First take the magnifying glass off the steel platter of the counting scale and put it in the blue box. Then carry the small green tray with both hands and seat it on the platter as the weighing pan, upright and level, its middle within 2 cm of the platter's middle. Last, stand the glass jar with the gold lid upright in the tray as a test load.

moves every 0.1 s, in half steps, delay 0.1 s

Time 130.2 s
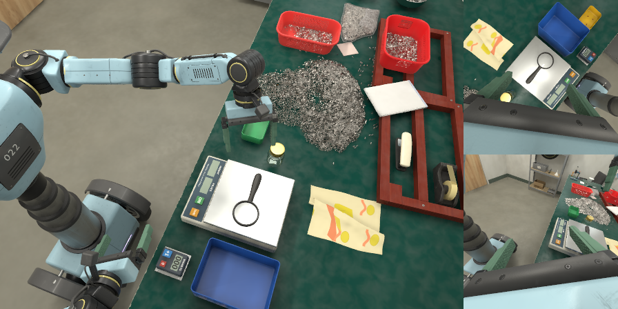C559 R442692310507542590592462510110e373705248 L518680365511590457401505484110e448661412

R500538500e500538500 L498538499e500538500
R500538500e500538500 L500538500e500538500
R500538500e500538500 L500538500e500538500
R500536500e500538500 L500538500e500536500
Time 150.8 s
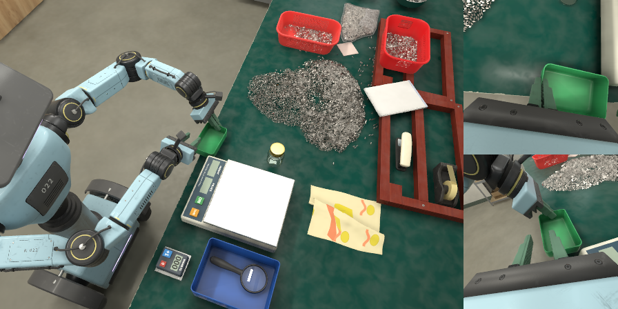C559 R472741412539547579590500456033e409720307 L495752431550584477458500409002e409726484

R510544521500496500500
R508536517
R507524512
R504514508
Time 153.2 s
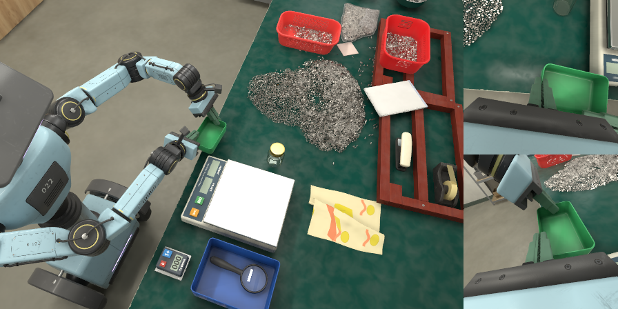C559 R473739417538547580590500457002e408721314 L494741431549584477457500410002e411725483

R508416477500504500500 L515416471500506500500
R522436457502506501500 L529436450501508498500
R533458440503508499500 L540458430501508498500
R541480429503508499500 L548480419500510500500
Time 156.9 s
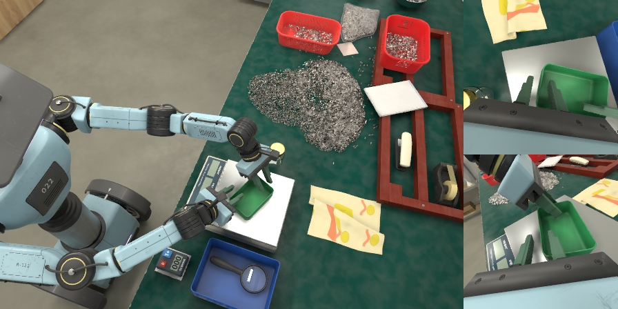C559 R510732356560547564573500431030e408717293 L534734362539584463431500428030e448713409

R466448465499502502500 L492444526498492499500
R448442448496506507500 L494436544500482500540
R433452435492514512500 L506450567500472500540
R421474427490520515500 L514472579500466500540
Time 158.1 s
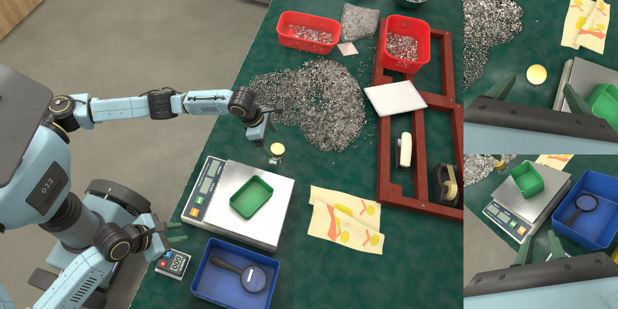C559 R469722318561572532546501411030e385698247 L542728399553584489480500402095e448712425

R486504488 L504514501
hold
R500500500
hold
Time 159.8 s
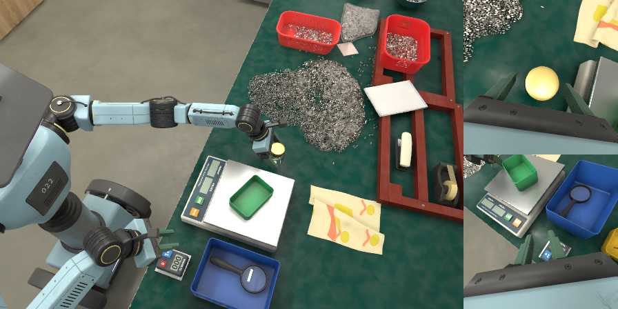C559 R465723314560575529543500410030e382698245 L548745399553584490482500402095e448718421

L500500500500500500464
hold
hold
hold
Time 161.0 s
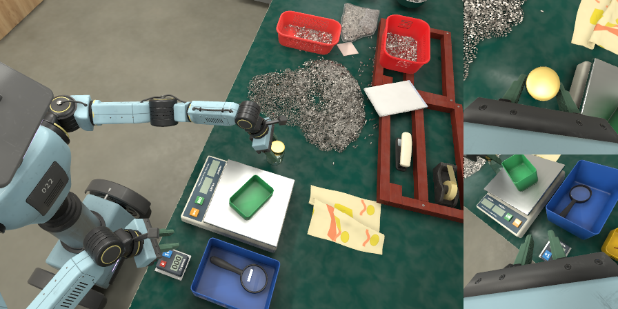C559 R466723314560575529543500410030e382698245 L547740399553584490482500402059e448716421

L479400495500504500500
L475400483500508500500
L470410465500510500500
L467420446500510500500
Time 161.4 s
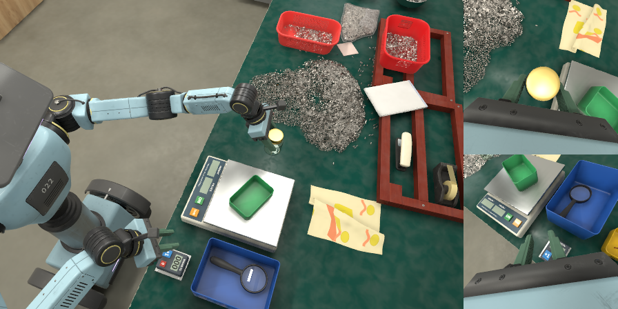C559 R466723314560575529543500410030e382698245 L542720397553584488478500402059e448707421

R498500499 L463440427500512500500e497472479
L460460413500514500500
R500500500 L462480407500514500500
L463492400500514500500
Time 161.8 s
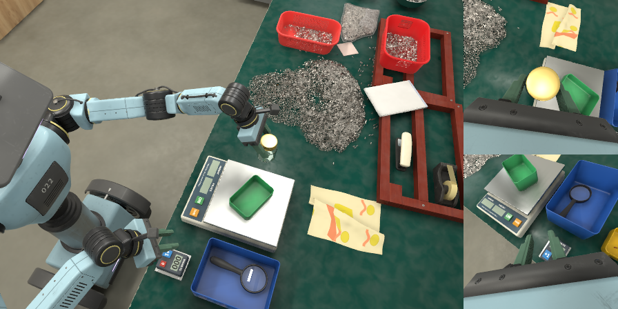C559 R465723314560575529543500410030e382698245 L534708380552584483469500405059e447701417

L463502400500512500500
L464504403500510500500
L469512417500508500500
L476518435500508500500
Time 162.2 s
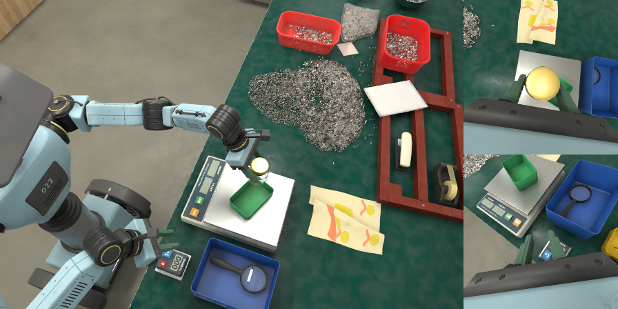C559 R465723314560575529543500410030e382698245 L526709359550584479461500408059e447703408

L485522461
L493520481
L497514493
hold
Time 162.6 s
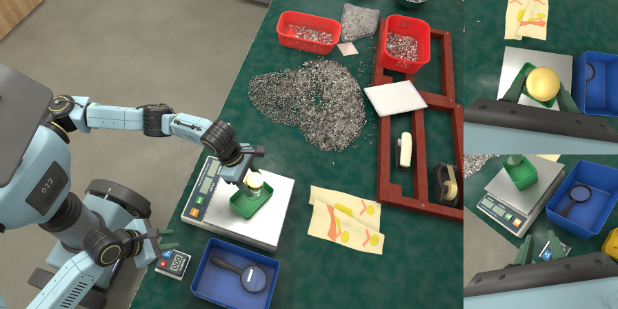C559 R465723314560575529543500410030e382698245 L523713352549584478459500409059e447706404

hold
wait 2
L500512500
L500528500
L500546500
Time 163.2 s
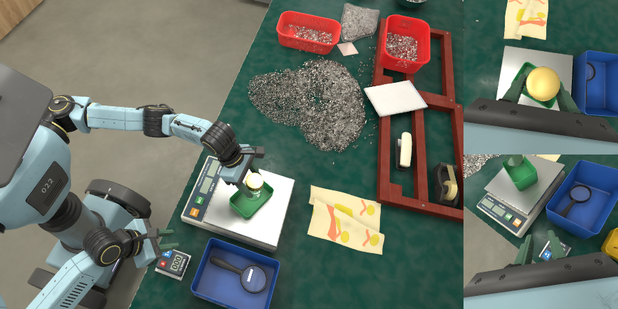C559 R465723314560575529543500410030e382698245 L523714352550584478459500409059e447707404

L497552501e503538521
L497542501e501528520
L498526499
L498514499
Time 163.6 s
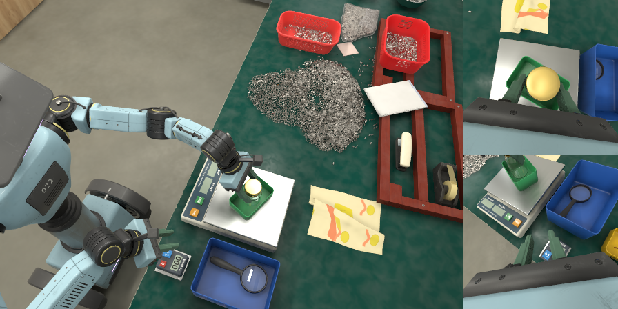C559 R465723314560575529543500410030e382698245 L523724352550584478459500409059e448715408

L500510500500500500523
hold
hold
hold
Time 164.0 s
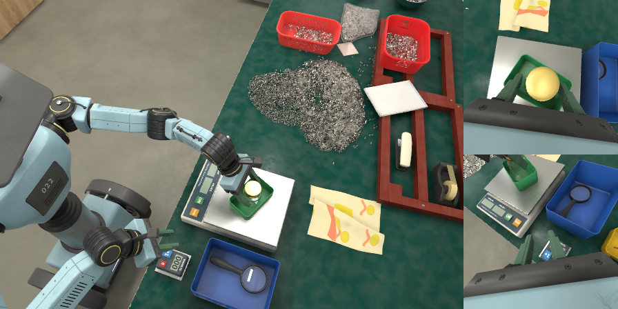C559 R465723314560575529543500410030e382698245 L523726351550584478459500409079e448716408

hold
hold
L494484501
L488464504
L475440512
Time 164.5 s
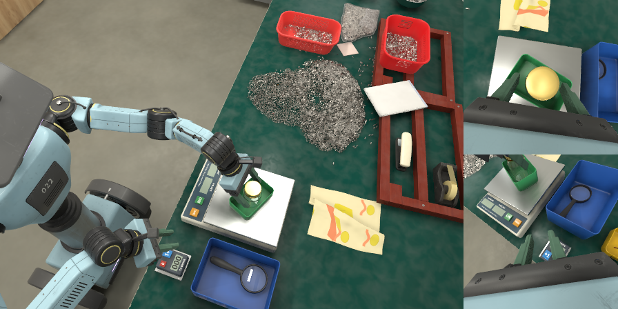C559 R465723314560575529543500410030e382698245 L523725352550584478459500409082e448715408

L459426521
L438426531
L425438536
L427456537e499488555
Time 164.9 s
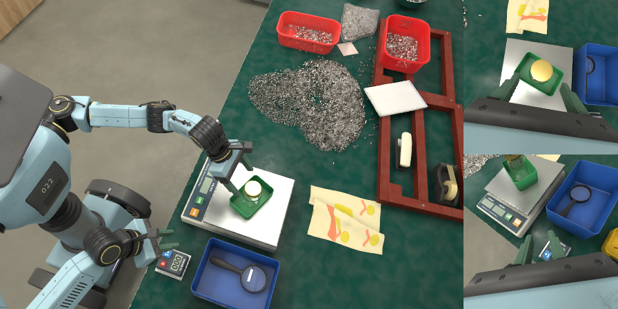C559 R465723314560575529543500410030e382698245 L514711356550584478459500409082e448711413

L435472531e497482558
L453486524e496486545
L468494515e496492531
L486498507e498494513
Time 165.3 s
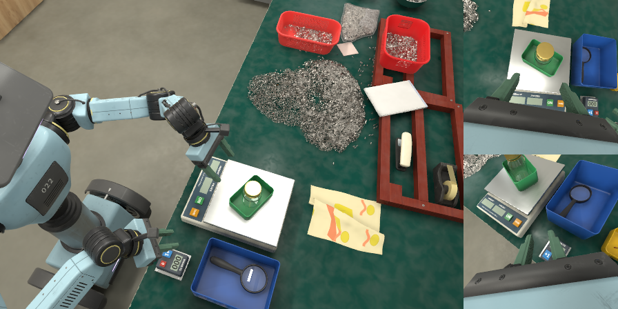C559 R465723314560575529543500410030e382698245 L500704362550583478459501409082e448708423

Le499496504
L500500500
hold
hold
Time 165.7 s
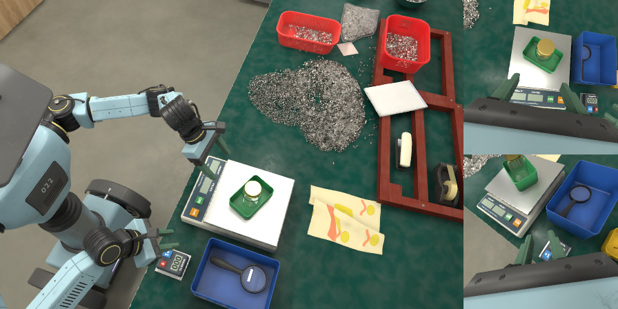C559 R465723314560574529543500410030e382698245 L498703363550584478459500409082e447707425

hold
hold
L500500500
hold
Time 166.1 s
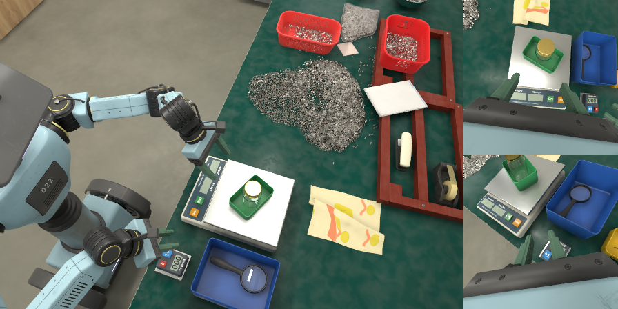C559 R465723314560575529543500410030e382698245 L498703363550584478459500409082e447708425

hold
hold
hold
hold
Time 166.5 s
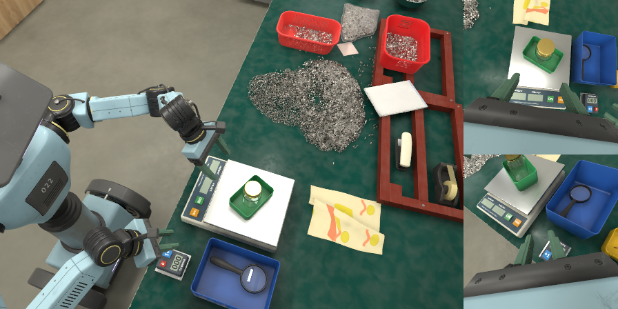C559 R465723314560575529543500410030e382698245 L498703363550584478459500409082e447708425

done
